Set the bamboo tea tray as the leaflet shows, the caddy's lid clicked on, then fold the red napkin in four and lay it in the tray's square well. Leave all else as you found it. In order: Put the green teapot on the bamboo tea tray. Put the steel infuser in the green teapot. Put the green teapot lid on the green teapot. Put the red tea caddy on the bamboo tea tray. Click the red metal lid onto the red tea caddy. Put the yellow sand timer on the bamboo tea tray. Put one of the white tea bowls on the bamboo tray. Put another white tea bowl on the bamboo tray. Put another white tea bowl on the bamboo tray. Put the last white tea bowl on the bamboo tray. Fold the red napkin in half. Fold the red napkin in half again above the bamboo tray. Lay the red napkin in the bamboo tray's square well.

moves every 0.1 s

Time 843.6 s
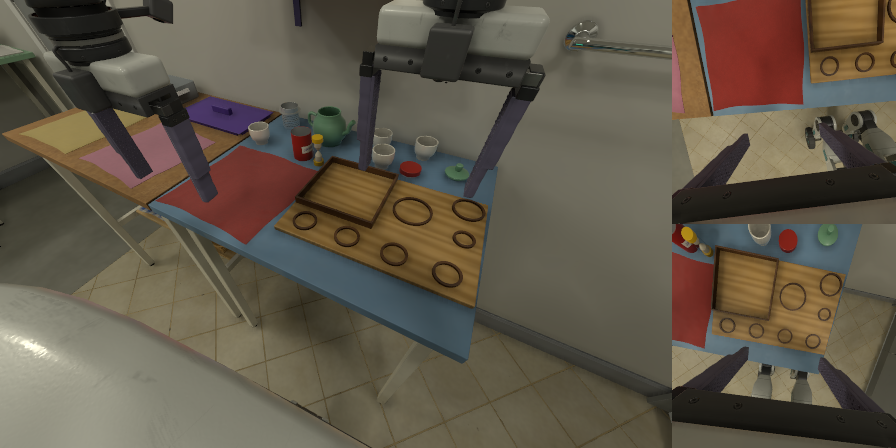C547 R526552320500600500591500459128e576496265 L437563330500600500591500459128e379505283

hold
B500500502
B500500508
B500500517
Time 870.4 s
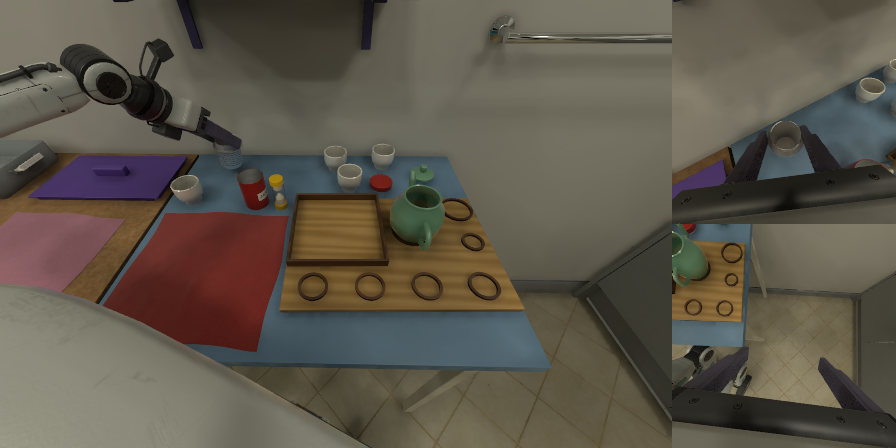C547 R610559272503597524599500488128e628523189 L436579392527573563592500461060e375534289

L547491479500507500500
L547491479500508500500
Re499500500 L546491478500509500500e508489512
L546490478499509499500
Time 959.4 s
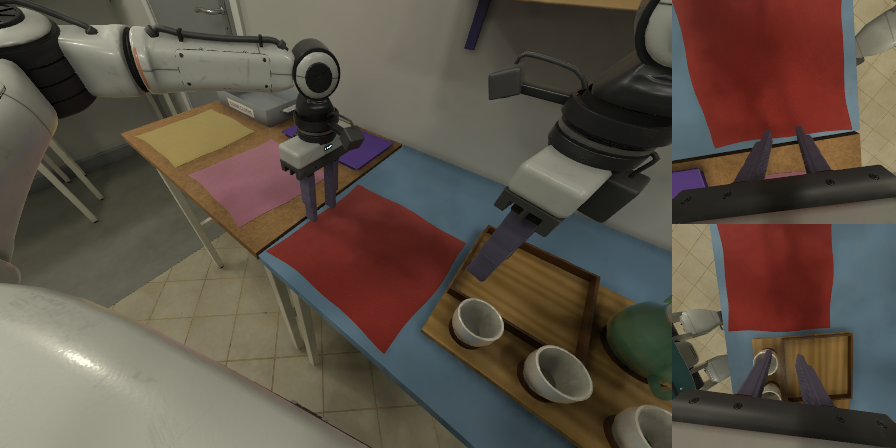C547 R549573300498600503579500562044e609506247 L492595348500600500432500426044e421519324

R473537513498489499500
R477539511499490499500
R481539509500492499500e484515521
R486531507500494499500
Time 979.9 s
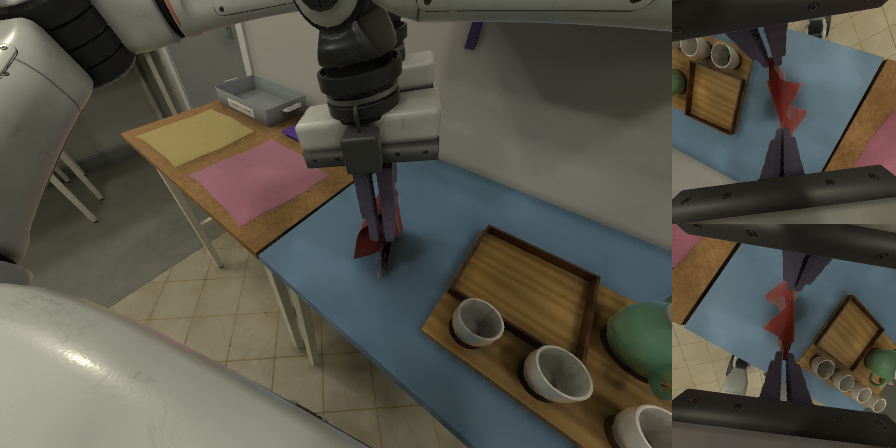C547 R518566308523597496595476482009e565498269 L524566340523597495405524518002e436511325

R528484501499482496500 L509484503499482497500
R530487501500483496500 L511486503500482497500
R531488502501483496500 L512488502500483496500
R533490502501483496500e525493487 L513491499500483496500e502490497
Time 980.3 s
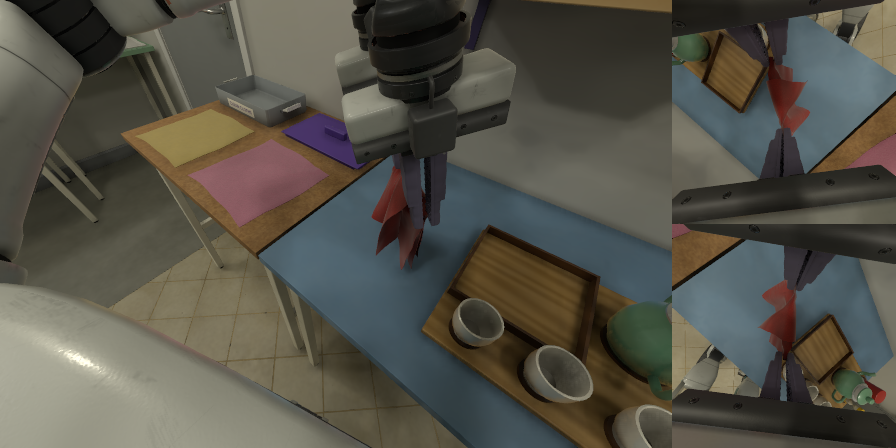C547 R531559309529596504595471508009e575495265 L528559341529596502405529492002e436508324

R535492502500483496500e526494486 L515492498501483496500
R536493501501483495500 L517493498501483495500
R537495502502483495500 L519495497501483495500
R539497503502483495500 L521497495501483495500
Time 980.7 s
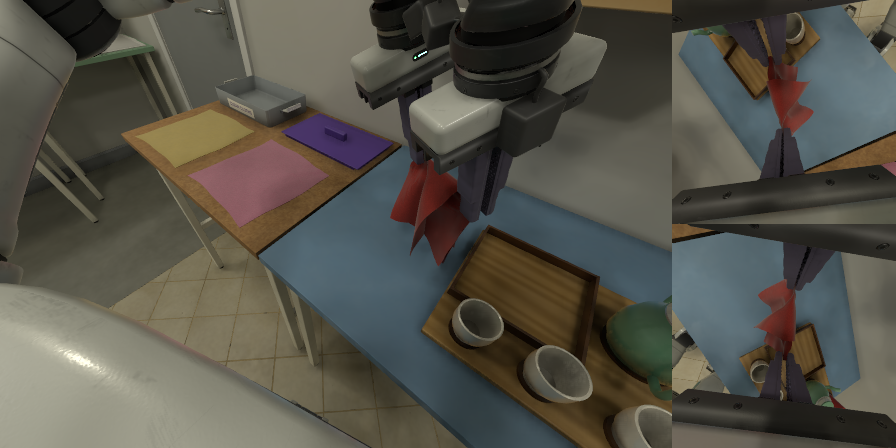C547 R549556310533593516586463535008e591495256 L537556340534593513414537465002e440503322

R542498503502483495500 L524498494502483495500
R544499502502484495500 L527499494503483495500
R546500502503484495500e535506471 L531499494503484495500e527487492
R548500503503485496500e535508467 L534501494503485496500e532487491
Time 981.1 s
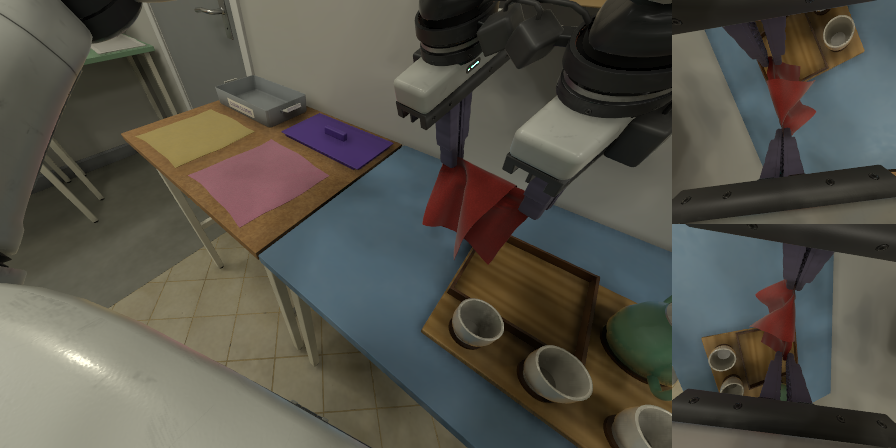C547 R567556311534590526574457552008e603497247 L548556337536590524426543448002e448500320

R549501503503487496500 L537501494503487496500e536492490
R549503503503490496500 L540502495503489496500e539496489
R548504503503492497500 L540503496503491496500e540499488
R545505501503493498500 L539506496502493497500e539503488
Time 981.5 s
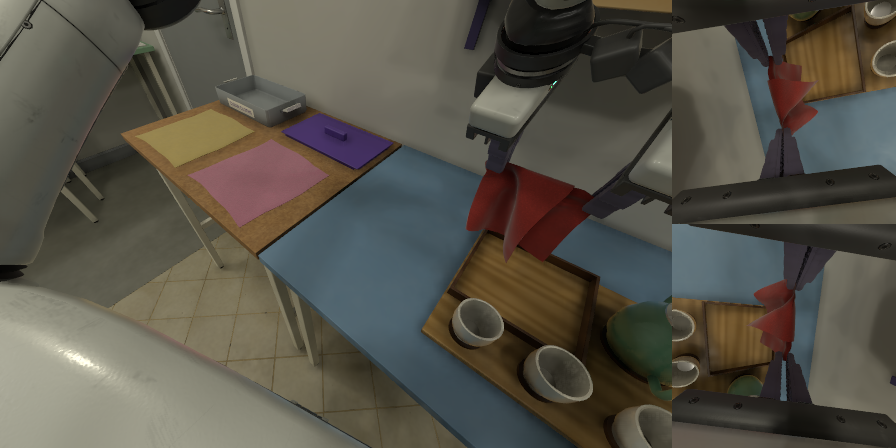C547 R588557312533587536562451562008e617503233 L565557335536587534439549438002e466497315

R541508500502494498500 L537509496502495498500e537506487
R534514497501496499500 L531513494501497498500
R525519493500498500500 L523518491500498499500
R510522489499499500500 L509522488499498501500
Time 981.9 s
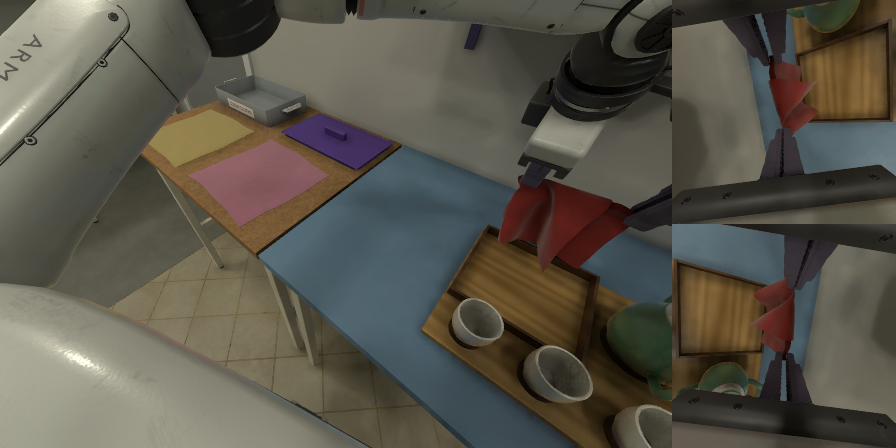C547 R604563310532586540557449565008e624511221 L579563332535586537443551435002e480501310

R498524486498500501500 L497525485498499502500
R490523484497500502500 L490523483497500502500
R486522482496500503500 L487521483497500503500
R485520481496500504500 L485520482496500503500e495499503
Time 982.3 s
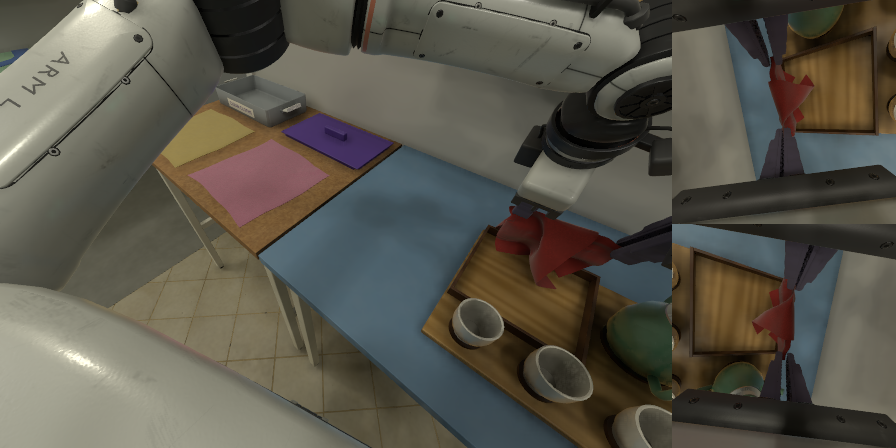C547 R600573303530588537557453567008e626515219 L576573325532588534442547433002e480504312

R484520481496500504500 L483520481496500503500
R484520482496500504500 L484520481496500504500
R484520482495500504500e501502499 L484521482495500504500
R485521483495500504500 L484521483495500504500
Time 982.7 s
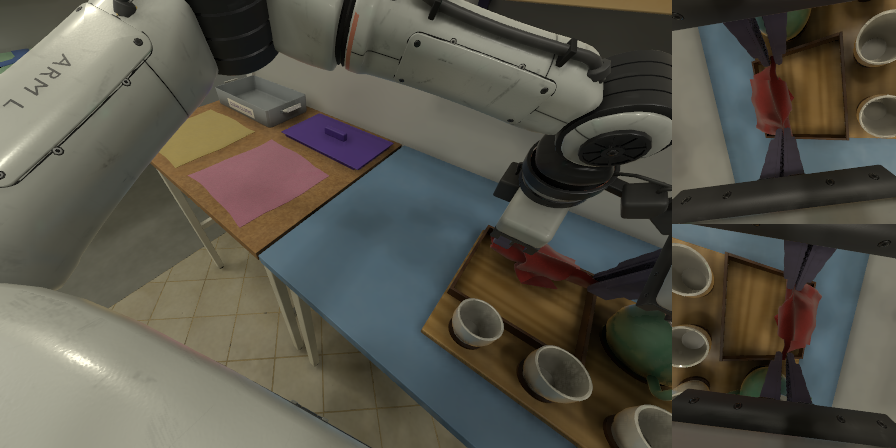C547 R593582295524592531560461570008e627517218 L569582317528592529440540430002e478505313

R485521483495500504500 L484521483495500504500
R485522482494500505500 L485522482495500505500
R484520482495500505500 L485520482494500505500
R485515483496500504500 L485515482495500505500
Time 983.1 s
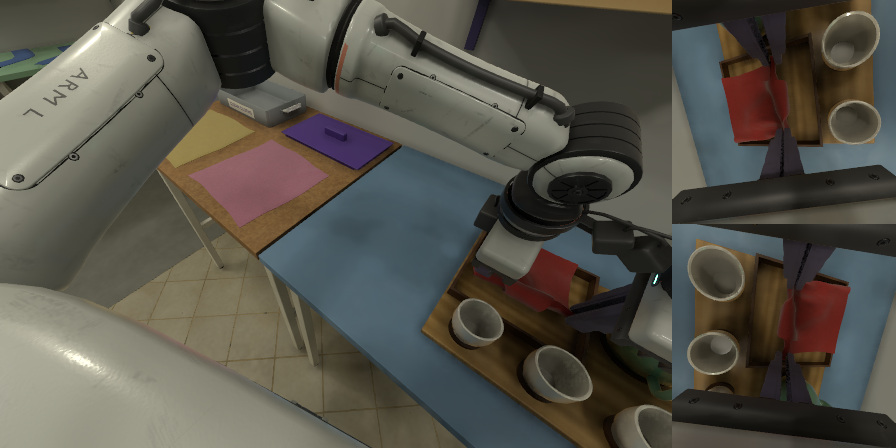C547 R586592287518595524562470572008e627520218 L562592309521595521438530428002e478508315

R487510485497500503500 L487510485497500503500e499499500
R493505491498500502500 L493505491498500502500
L498501498
hold
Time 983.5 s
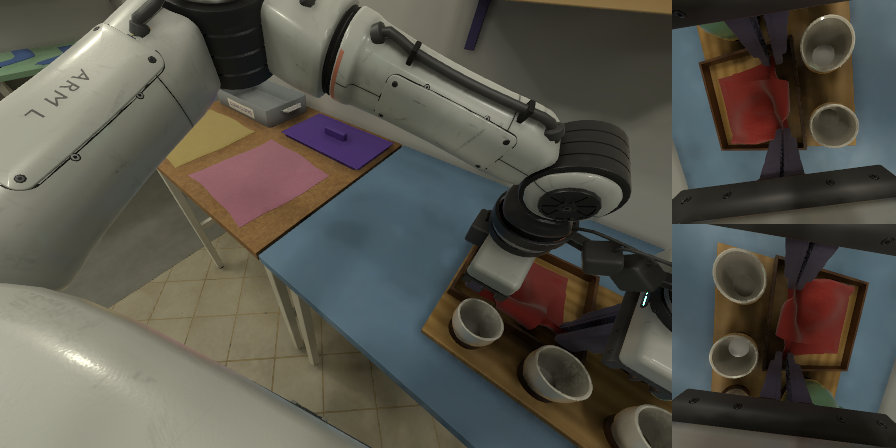C547 R583594283515597521563474573008e628521218 L558594305518597518437526427002e478508315

hold
R500500500500500500510 L500501500500500500514
R500500500500500500508
hold
hold
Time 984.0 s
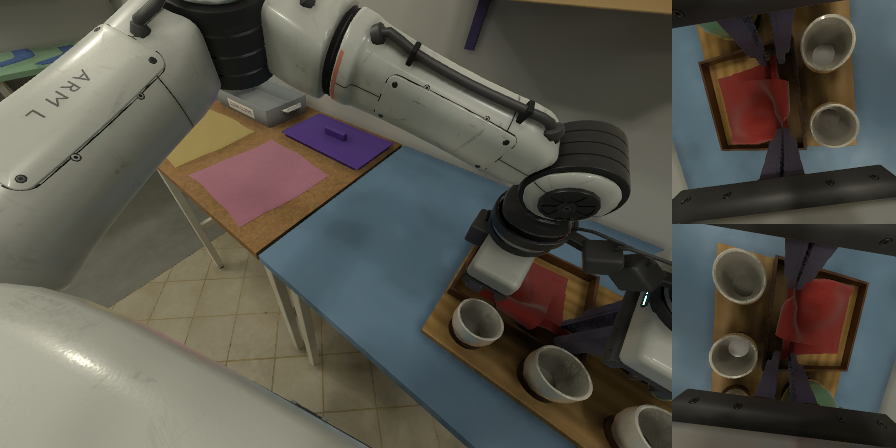C547 R583594283515597521563474573018e628521218 L558594305518597518437525427012e478508315

hold
hold
R500499501 L500498500
R499492502 L500491501
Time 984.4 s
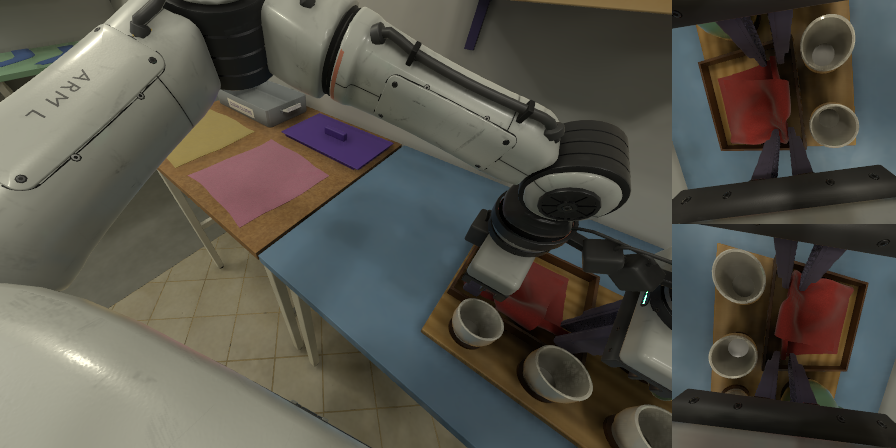C547 R583594283515597521563475573016e628521218 L558594305518597518437525427016e478508315

R497484505500500501500 L501484502499500500500
R496483513499500503500 L503484507496501501500
R496489519497499505500 L505489511494501501500
R495502515496499506500e496497512 L502501507493500503500
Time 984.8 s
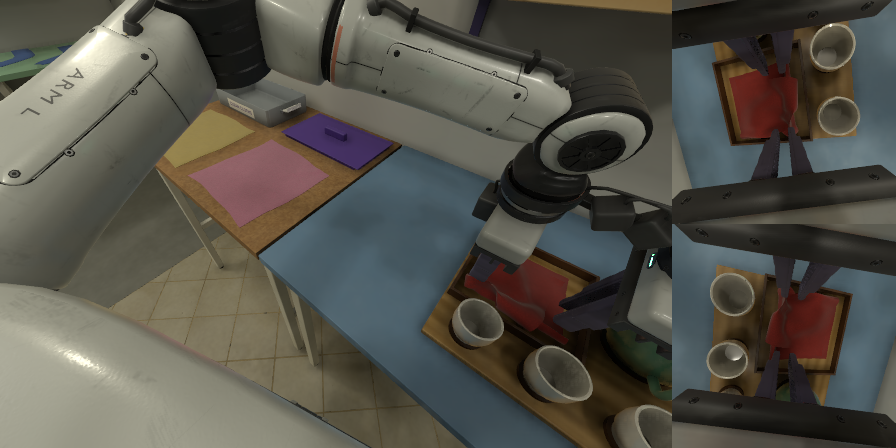C547 R581588289509598518564480574016e626519221 L560588308517598511436520426016e476508316

R493512505496500506500 L498512501494500504500
R493514499496500505500 L497515496496500503500
R494513496497500503500 L496512495497500502500
R496511496498500502500 L496511495498500502500
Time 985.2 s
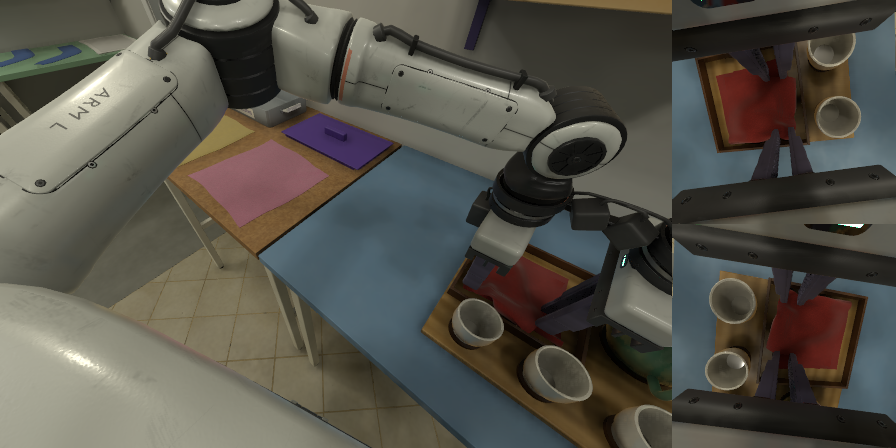C547 R578594289503599512565489575016e626520224 L558594306512599505435512425016e477513317

R497510496 L497510497499500501500
L498506498
R500502499
hold
